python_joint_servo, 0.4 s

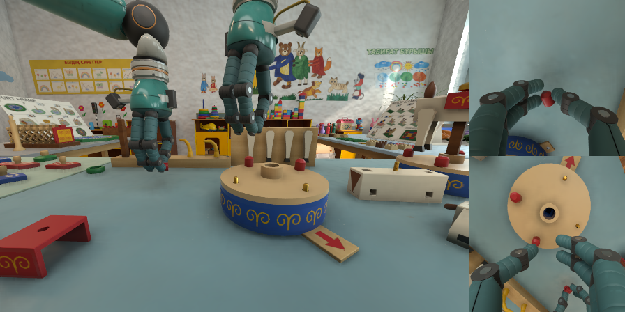R joints 134 44 -77 104 106 -90 -63, 440 12 123, 0 0 -100, -89 46 0, 22, tips 0 -20 145, 12 19 147, -12 19 147. L joints 138 76 -104 115 -73 73 64, 474 191 48, -5 -2 -100, 100 3 -5, 10, tips 0 14 145, 12 -12 146, -12 -14 146. Torso joints 297. Base. Head 6 12. Camera 178 10 127, 97 11 -21, 11 -99 0
right.servo_j([2.347, 0.776, -1.344, 1.818, 1.854, -1.576, -1.099])
right.gripper.move(0.022)
right.move_thumb(0.000, -0.020, 0.145)
right.move_index(0.012, 0.019, 0.147)
right.move_middle(-0.012, 0.019, 0.147)
left.servo_j([2.411, 1.318, -1.823, 2.005, -1.271, 1.276, 1.124])
left.gripper.move(0.010)
left.move_thumb(0.000, 0.014, 0.145)
left.move_index(0.012, -0.012, 0.146)
left.move_middle(-0.012, -0.014, 0.146)
torso.move(0.297)
base.move(0.000, 0.000, 0.000)
head.move(0.111, 0.209)

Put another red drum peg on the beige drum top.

right.move_index(0.012, 0.020, 0.147)
right.move_middle(-0.012, 0.020, 0.147)
left.servo_j([2.451, 1.277, -1.868, 1.972, -1.218, 1.342, 1.311])
left.gripper.move(0.008)
left.move_thumb(0.000, 0.013, 0.144)
left.move_middle(-0.012, -0.012, 0.146)
